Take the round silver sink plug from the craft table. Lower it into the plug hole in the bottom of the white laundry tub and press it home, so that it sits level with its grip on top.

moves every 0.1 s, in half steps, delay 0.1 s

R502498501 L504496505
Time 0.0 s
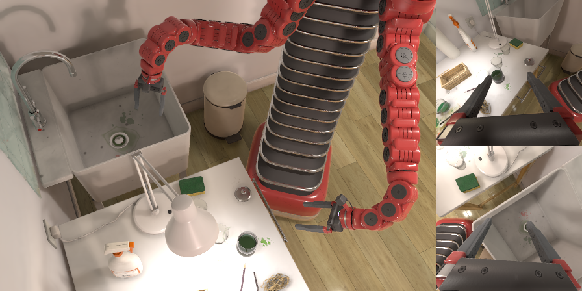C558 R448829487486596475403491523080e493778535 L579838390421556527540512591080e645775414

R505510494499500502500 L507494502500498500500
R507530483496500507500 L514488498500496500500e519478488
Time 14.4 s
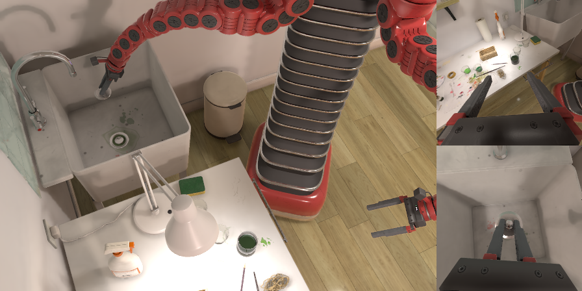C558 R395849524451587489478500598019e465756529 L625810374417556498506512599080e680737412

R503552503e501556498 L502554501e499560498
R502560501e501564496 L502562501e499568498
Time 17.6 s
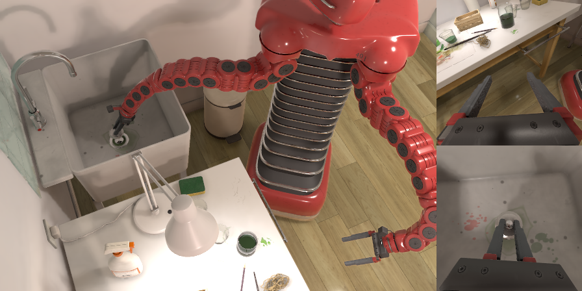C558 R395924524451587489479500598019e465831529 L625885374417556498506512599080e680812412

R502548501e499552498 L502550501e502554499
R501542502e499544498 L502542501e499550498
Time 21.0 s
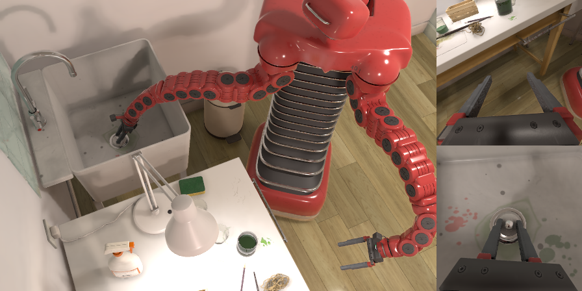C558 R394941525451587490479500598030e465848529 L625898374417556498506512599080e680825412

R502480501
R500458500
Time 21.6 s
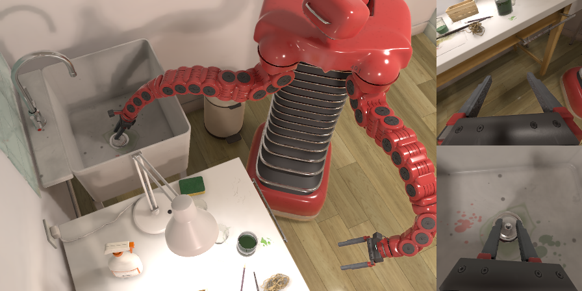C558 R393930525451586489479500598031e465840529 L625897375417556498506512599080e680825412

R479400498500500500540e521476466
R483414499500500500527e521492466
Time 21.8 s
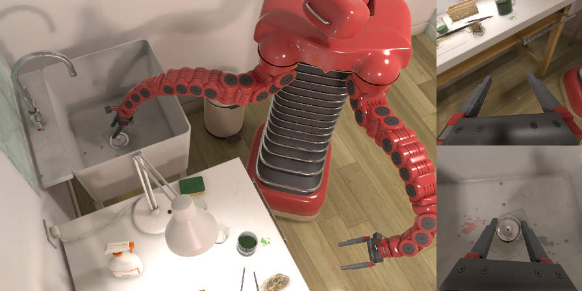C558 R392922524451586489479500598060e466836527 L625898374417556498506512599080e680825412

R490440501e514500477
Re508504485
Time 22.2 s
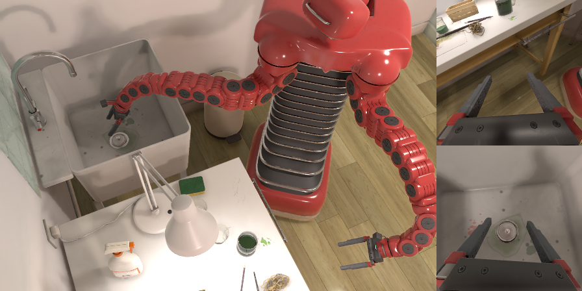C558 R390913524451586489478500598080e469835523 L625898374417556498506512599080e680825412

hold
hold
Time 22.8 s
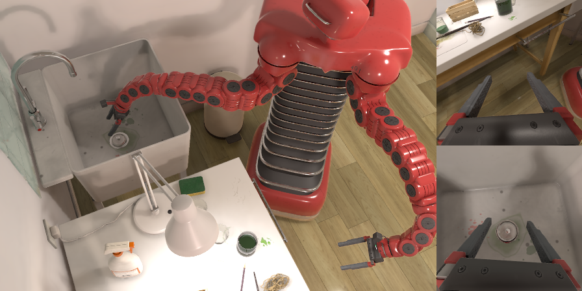C558 R390913524451586489478500598080e469835523 L625898374417556498506512599080e680825412

hold
hold
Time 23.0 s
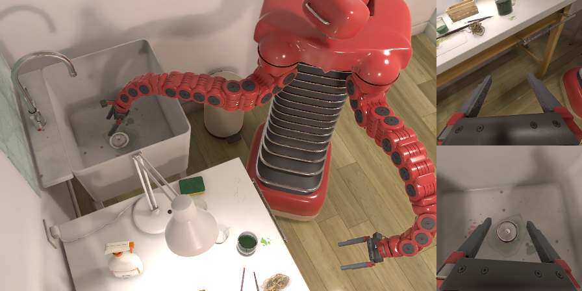C558 R390913524451586489478500598080e469835523 L625898374417556498506512599080e680825412

done
